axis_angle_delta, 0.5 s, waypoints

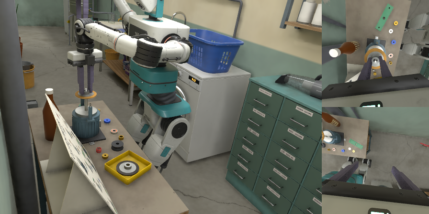R 340 -278 1206, 0 0 -100, 0 -100 0, 128. L 434 154 983, 0 0 -100, -96 -27 0, 27. Base. Camera 699 1192 1432, -47 -77 -43, -87 48 11

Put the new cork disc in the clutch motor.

right position: 0.1 0.1 0.0
left position: 0.0 0.0 -6.5; rotation: 0.40 -0.88 0.25 0.3; gripper: 0.0
base: 0.0 0.0 0.0
